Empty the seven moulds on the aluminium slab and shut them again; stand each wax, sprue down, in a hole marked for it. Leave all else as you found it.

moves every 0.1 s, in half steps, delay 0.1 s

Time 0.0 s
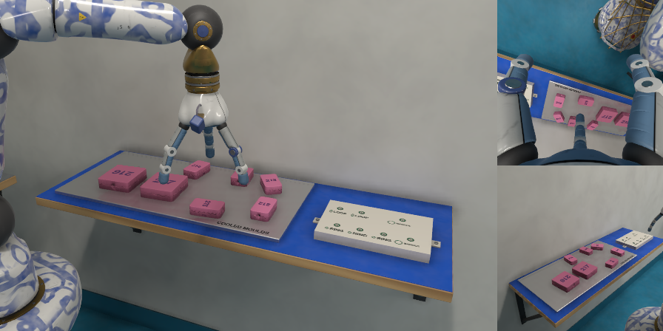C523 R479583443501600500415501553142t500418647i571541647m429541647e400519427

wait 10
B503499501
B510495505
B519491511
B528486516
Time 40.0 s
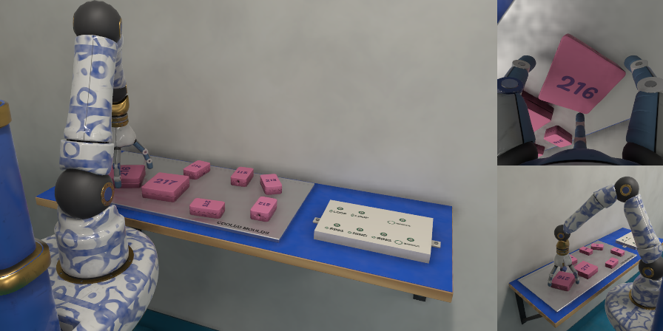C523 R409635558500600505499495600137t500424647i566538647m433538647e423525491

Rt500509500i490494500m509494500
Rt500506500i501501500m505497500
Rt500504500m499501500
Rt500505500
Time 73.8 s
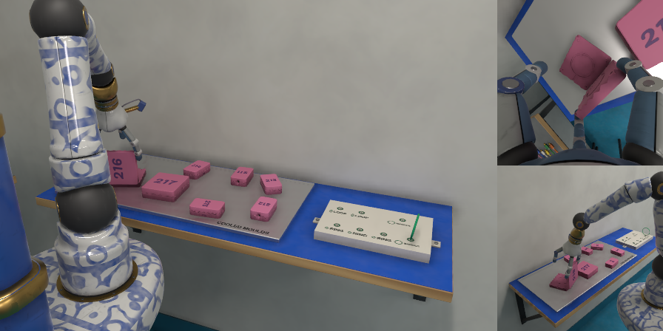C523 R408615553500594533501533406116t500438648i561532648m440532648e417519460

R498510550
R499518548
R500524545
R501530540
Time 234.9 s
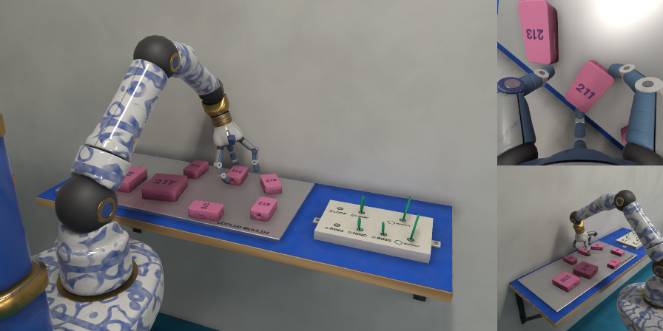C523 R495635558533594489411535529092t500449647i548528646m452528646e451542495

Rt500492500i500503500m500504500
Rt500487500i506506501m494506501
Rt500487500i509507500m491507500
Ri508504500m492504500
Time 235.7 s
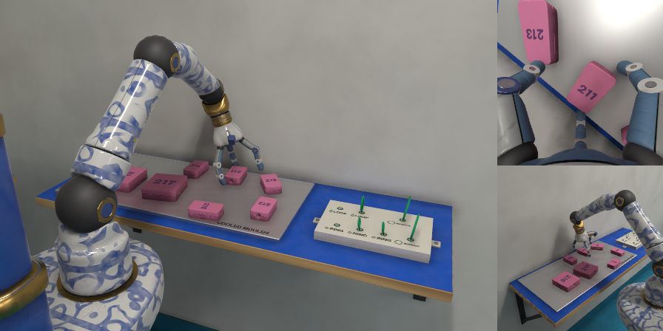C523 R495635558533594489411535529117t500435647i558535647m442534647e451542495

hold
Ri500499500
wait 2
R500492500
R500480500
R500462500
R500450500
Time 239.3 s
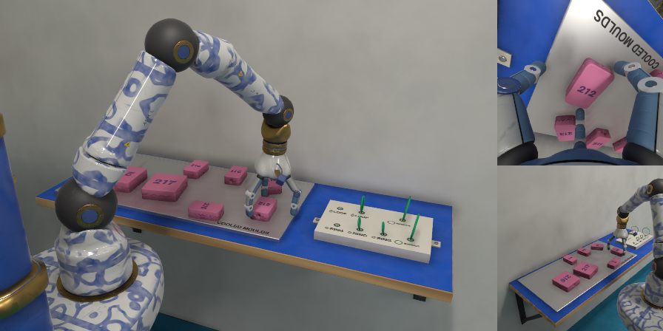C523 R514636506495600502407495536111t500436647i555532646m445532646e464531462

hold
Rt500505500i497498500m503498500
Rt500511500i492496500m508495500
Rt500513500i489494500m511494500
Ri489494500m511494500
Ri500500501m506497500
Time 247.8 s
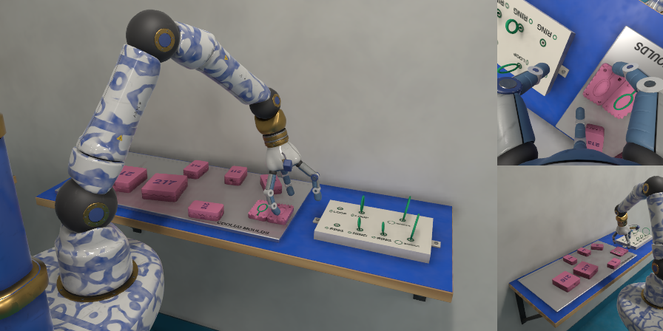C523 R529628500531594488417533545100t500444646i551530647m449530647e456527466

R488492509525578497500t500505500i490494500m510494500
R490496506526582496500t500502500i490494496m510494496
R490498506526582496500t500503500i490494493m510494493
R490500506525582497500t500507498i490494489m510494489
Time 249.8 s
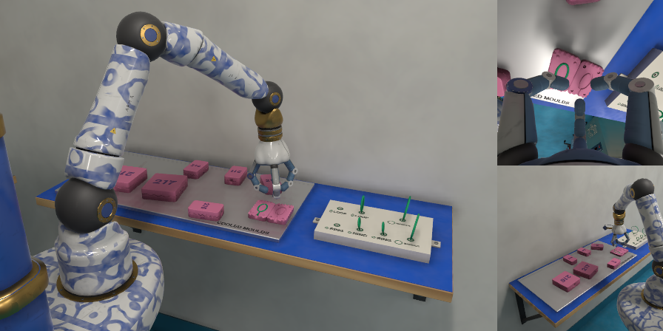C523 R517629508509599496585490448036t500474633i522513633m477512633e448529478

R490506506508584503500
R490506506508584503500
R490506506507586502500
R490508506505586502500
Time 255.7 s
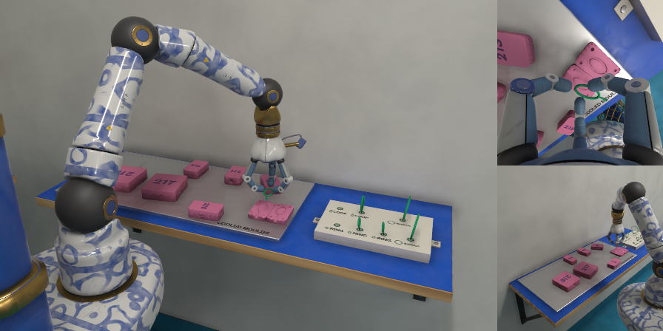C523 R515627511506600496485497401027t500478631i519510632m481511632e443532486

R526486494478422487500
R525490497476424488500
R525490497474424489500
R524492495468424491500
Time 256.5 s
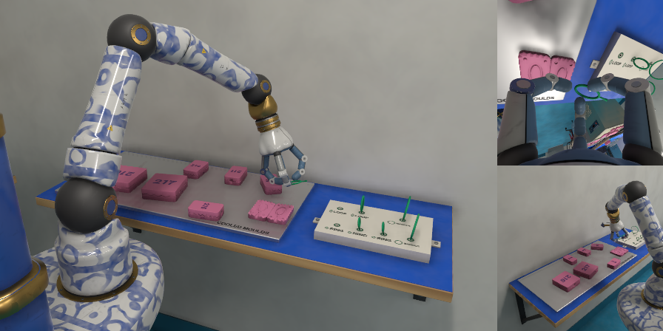C523 R527622509535592480579460454027t500478631i519510632m481511632e441531485

R522496496456432498500
R523496498453434501500
R524496495451436502500
R524498495448436503500
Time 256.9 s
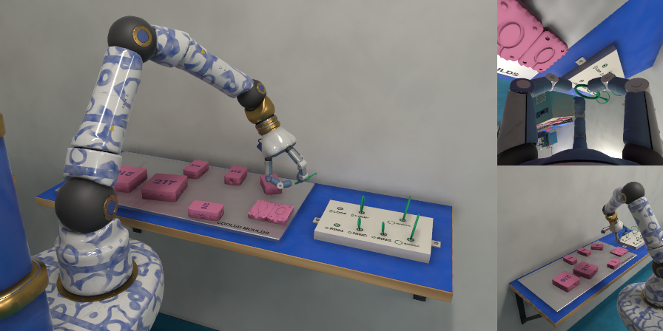C523 R532621508548583473588454513027t500478631i519510632m481511632e441532487

R522498496446438504500
R522498496444442505500
R524500495440444506500
R525500497438446507500
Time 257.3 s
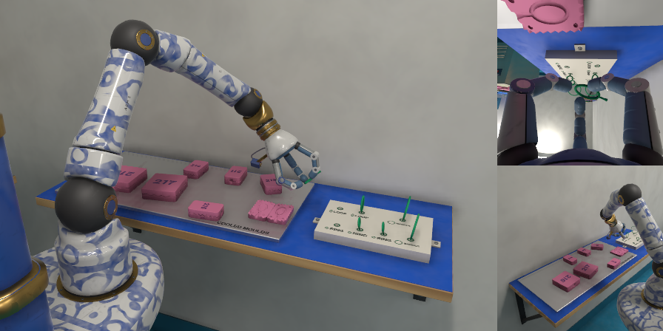C523 R538620506561572467569473567027t500478631i519510632m481511632e441534490

R525500497436448508500
R524500495435452510500
R524502495435456510500
R526502494433458511500
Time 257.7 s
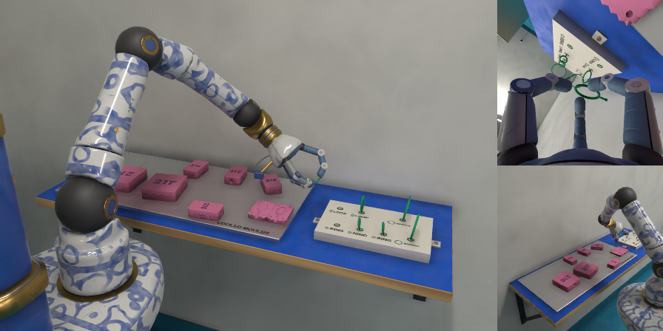C523 R544620505571559461537516591027t500478631i519510632m481511632e442538494

R524502495430460513500
R526502494428462513500
R526504496426466514500
R528506495426468514500
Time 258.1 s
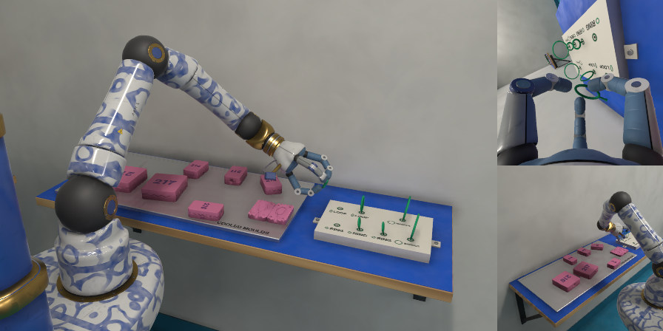C523 R550620504579544456507564577027t500478631i519510632m481511632e444544499

R528508495426472514500
R531514492430476514500
R533522491440482513500
R521518494464490506500
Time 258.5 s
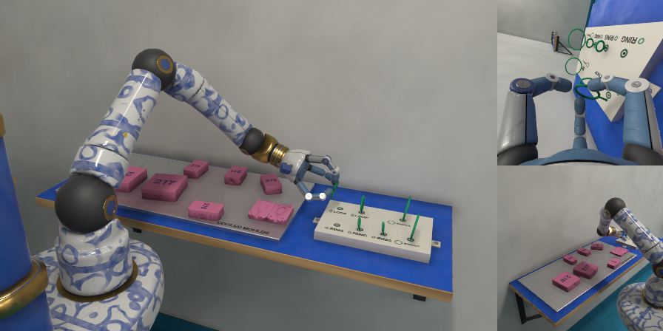C523 R556621503584528454485594530027t500478631i519510632m481511632e448552505

R508506499
R500500500498498501500
hold
hold
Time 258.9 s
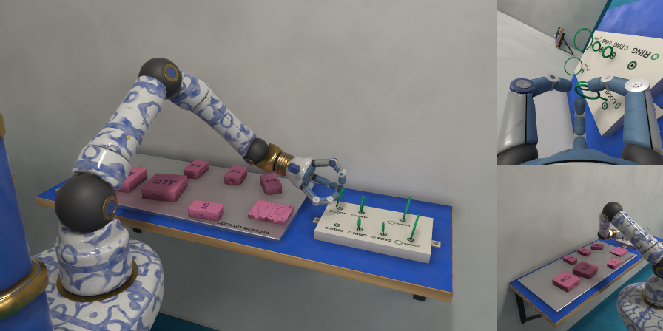C523 R559624502586523454482597514027t500478631i519510632m481511632e449556508

hold
hold
R510506515
R518514529
R515516522
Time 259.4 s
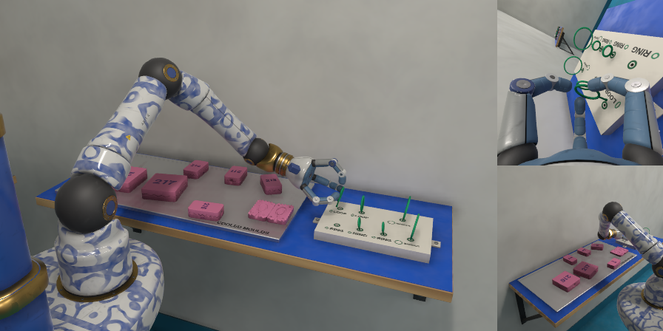C523 R560624503586523454481597514027t500478631i519510632m481511632e450557508

R507508506
R502502499
hold
R500500500
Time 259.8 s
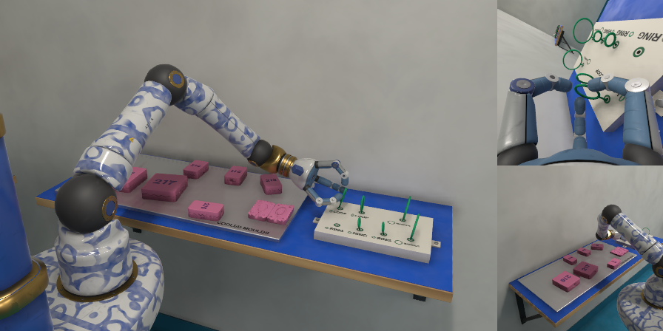C523 R562626506586523454482597514027t500478631i519510632m481511632e452560509

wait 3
R502502499
R504504499
R504504499
R503504497
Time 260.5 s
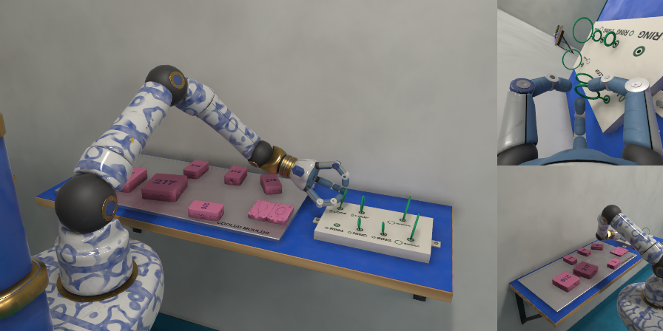C523 R562627506586523454482597514027t500478631i519510632m481511632e452561509

hold
R500504500
R500502500
hold
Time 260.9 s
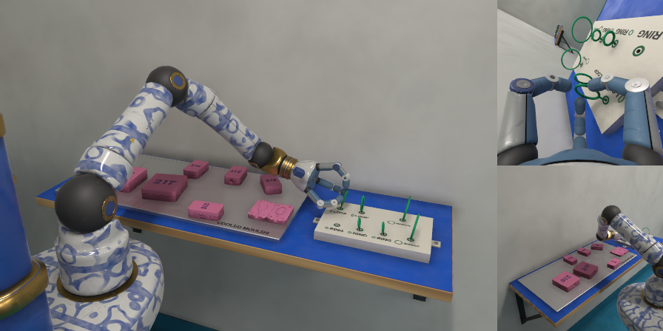C523 R563628506586523454482597514027t500478631i519510632m481511632e453561510

hold
hold
hold
R495502504
R491502506501500504500
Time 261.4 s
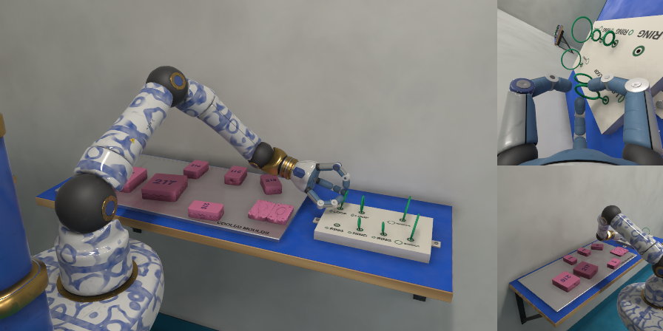C523 R563628506586523454482597514027t500478631i519510632m481511632e453561510

R491502506502500506500
R494502502503500507500t500501500i498499499m502499499
R497504503506500509500i498499499
R498502501506500509500
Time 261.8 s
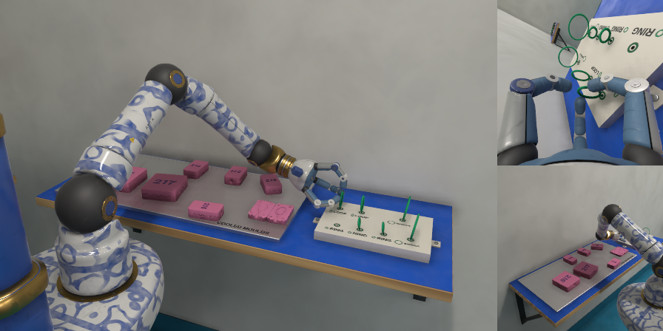C523 R561629507585527454477596516026t500479631i518510632m482510632e452560509

Rt500501500
R500500500
hold
hold
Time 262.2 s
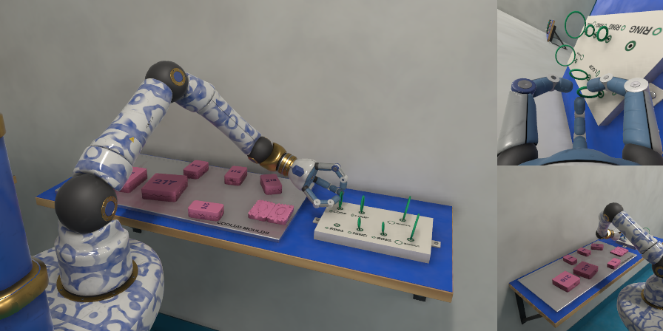C523 R561629507584531455474595517025t500480631i518509632m482510632e453558507

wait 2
Rt500499501i499501500m501500500
Rt500497501i502502500m498502500
Rt500495501i504504501m496503501
Ri504503501
Rt500497500
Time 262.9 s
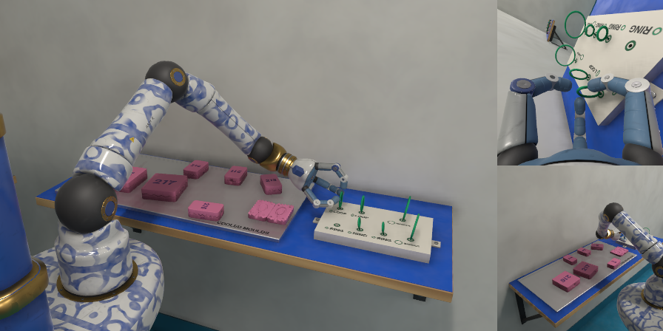C523 R561629507584531455474595517029t500477632i519511632m480511632e453558507

Ri502501500
hold
hold
R491496504
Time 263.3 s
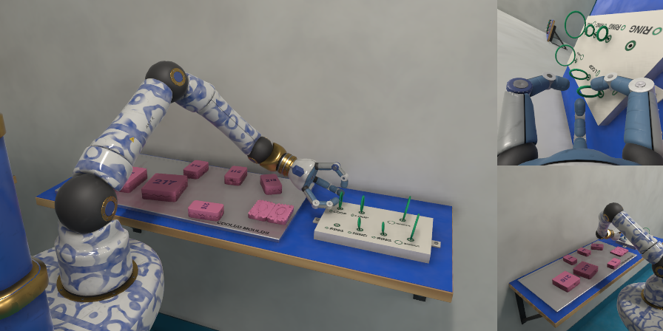C523 R561629507584531455474595517035t500474632i522513633m478513633e453558507

R482492509
R468484517
R458478523
R467482519
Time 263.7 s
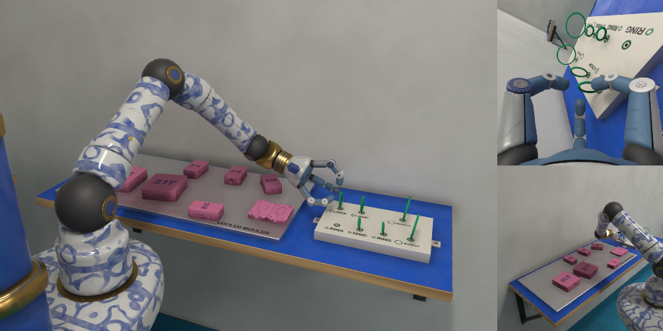C523 R557627509584531455474595517036t500474632i523513632m478513633e450556507

hold
hold
hold
R481480490507498517500t500499500i501501500m499501500
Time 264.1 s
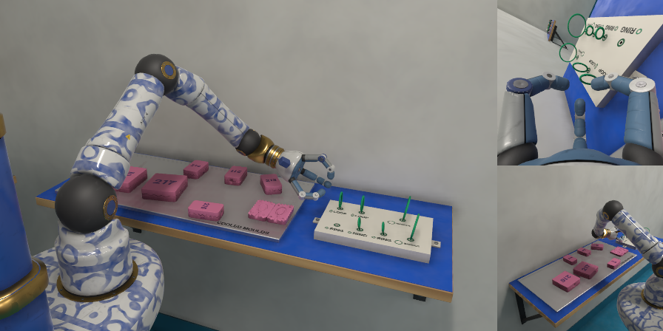C523 R553625512584531455474595517036t500474632i523513632m478513633e448554507

R464464480514498535500t500493501i506503501m494504501
R451466468523496553500t500490505i511506507m489506507
R447480465528494566500t500485513i512507512m487507512
R445488464533490573500t500483512i512507510m488507510
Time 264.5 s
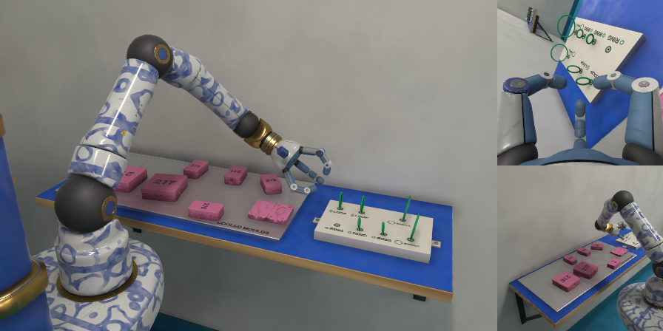C523 R546621508575553461453585525047t500468634i527516634m473516635e447539494

R446494465532488571500t500482508i516509507m484509507
R450510470528490560500t500483502i517510503m483510503
R459522477522492545500t500484501i516509502m484509502
R476518488515496526500t500489500
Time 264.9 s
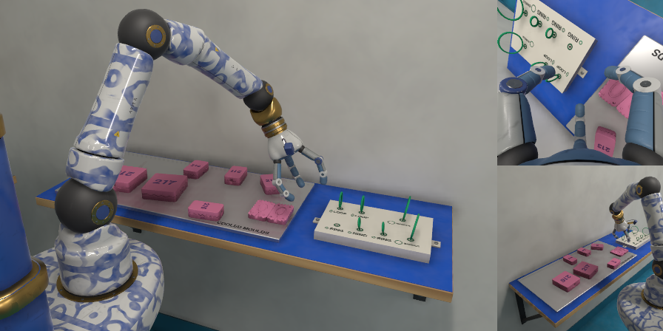C523 R533621501542589481418546534089t500447647i546526646m454526646e451527471

hold
R499502498
hold
hold
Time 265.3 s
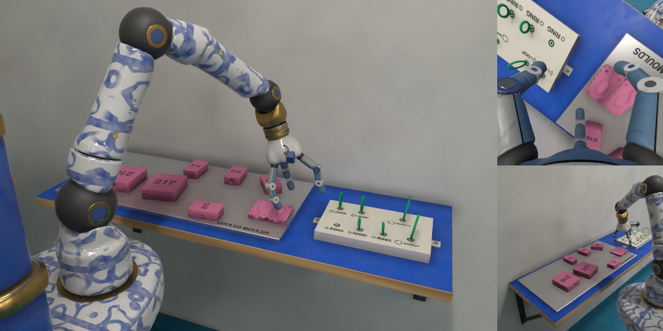C523 R530624500532594487413535535111t500436647i555532647m445532647e452526467

hold
R500524500
R502548499
R502554499
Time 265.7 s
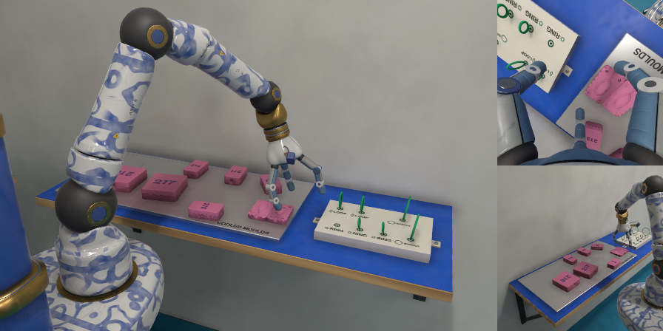C523 R530626499532594487413534535111t500436647i555532647m445532647e453527468

R500542500
R500528500
R500518500
hold
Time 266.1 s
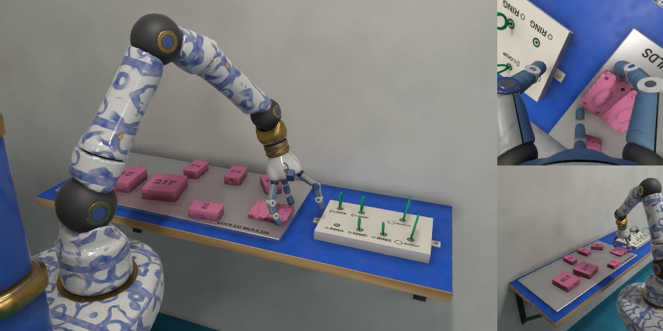C523 R531635500532594487413534535111t500436647i555532647m445532647e456529471

hold
Rm500501500
hold
Rt500504500i498499500m502500500
Rt500505500i496498500m504499500
hold
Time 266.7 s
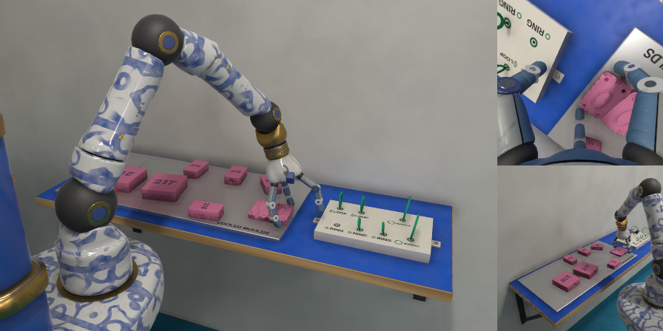C523 R530636500532594488413534535109t500438647i555531647m445531647e457530471

Ri496498500m504498500
Rt500502500i496498500m504498500
Ri496498500m504498500
R500500500499500498500t500502500i497498500m504498500
Rt500503500
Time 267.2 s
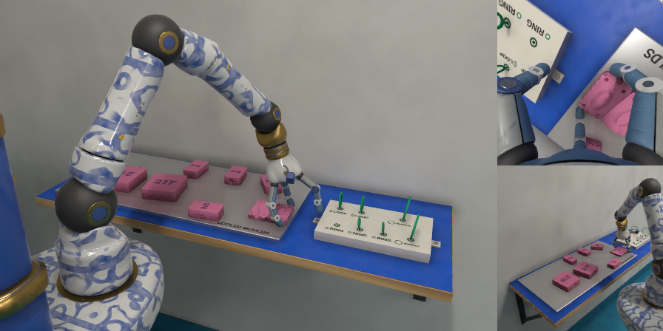C523 R530636499532594487413534535099t500442647i550529647m450529647e457530471

R500498500501500502500t500503500i501500500
R500494500t500501500i497498500m503498500
R500490500t500499500
R500484500t500499500i495498500m504498500
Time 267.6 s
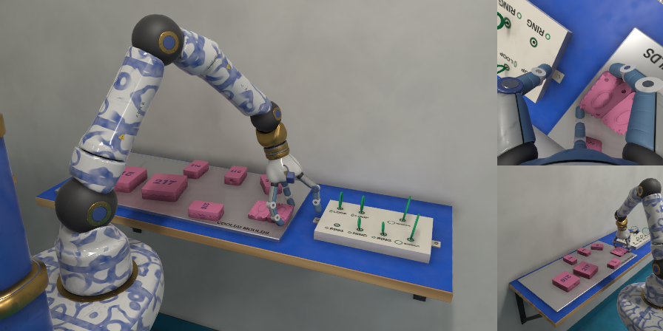C523 R530636500532594487413534535096t500445647i550528647m451528647e457530471

R498480501t500501500
R493476503t500501500
R489472504
R483474507
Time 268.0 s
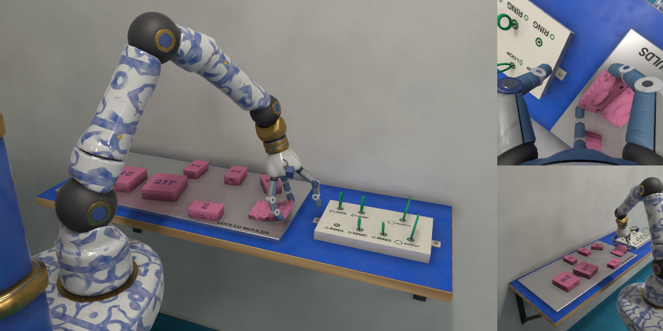C523 R530632500532594488413534535095t500445647i549527647m452527647e455528469

R480476508
R476480509
R475484512
R473490513
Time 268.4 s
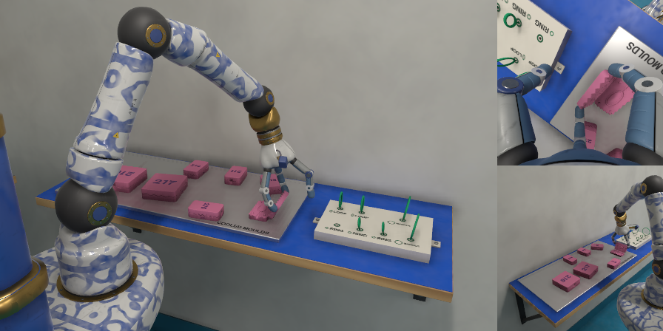C523 R525627501532594488413534535095t500445647i548527647m451527647e451526468

R472496511
R470502512
R470506512
R472512511
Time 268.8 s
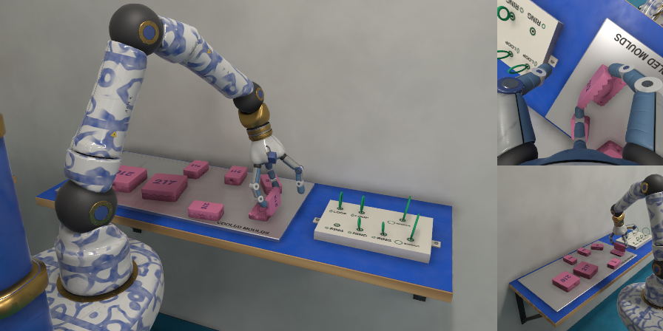C523 R519626504532594488413534535095t500445647i548527647m452527647e448525467

R476518509
R480522508
R483524507
R489522504
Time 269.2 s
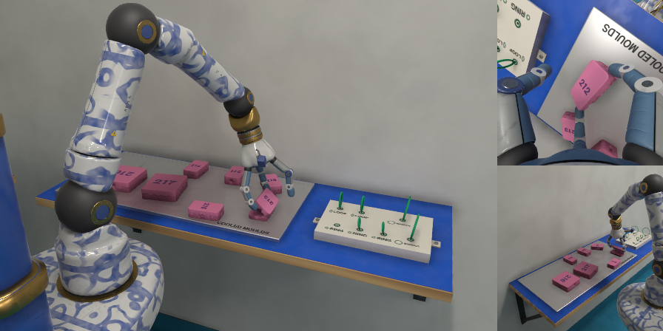C523 R514630506532594488413534535094t500445647i548527647m452527647e446525468

R493520503
R496518501
R498514501
R498508501
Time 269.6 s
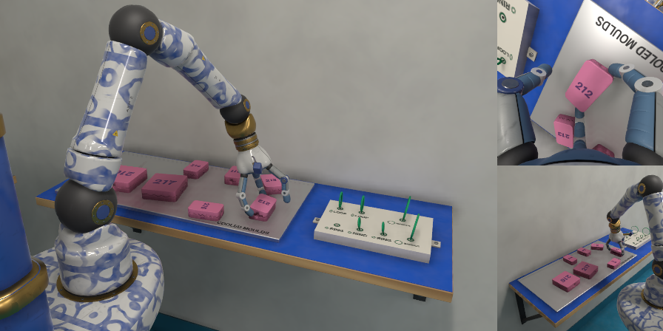C523 R512634507532594488413534535094t500445647i548527647m452527647e447526470

hold
R500500500
hold
hold
R500496500t500498500i499500500m501501500
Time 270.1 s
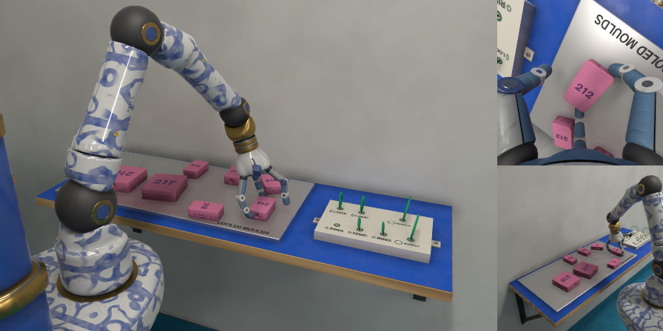C523 R512635507532594488413534535094t500445647i548527647m452527647e447526471

R500490500t500495500i503502500m497503500
R500464500t500493500i505504500m495504500
R500444500i505504500m495504500
R500458500
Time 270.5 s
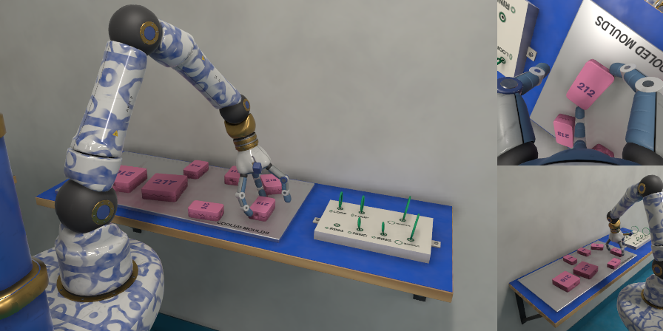C523 R512632507532594488413534535101t500441647i551529647m449529647e446525469

R500486500
hold
hold
R502484516506522500500t500499500i501500500m499501500
